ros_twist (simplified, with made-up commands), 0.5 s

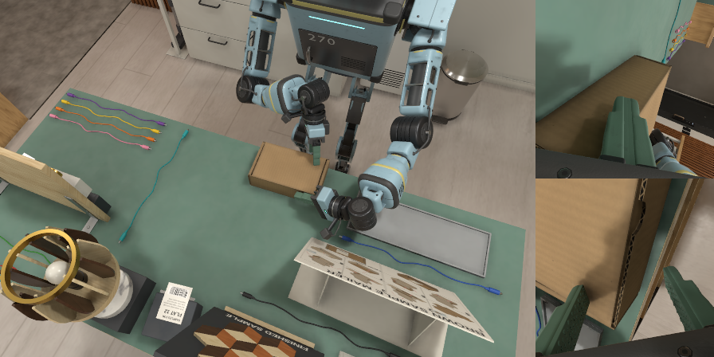R 457 50 928, 41 20 -89, -79 -41 -45, 70. L 610 54 923, -13 -90 -41, -6 -41 91, 0. Base. Camera 1051 191 1913, -41 -22 -88, -38 92 -6

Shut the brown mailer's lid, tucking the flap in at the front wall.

right_twist: {linear: {x: -0.001, y: 0.000, z: -0.026}, angular: {x: 0.00, y: 0.00, z: 0.00}}
right_gripper: {position: 0.070}
left_twist: {linear: {x: 0.000, y: 0.000, z: 0.000}, angular: {x: 0.00, y: 0.00, z: 0.00}}
left_gripper: {position: 0.000}
cmd_vel: {linear: {x: 0.000, y: 0.000}, angular: {z: 0.000}}
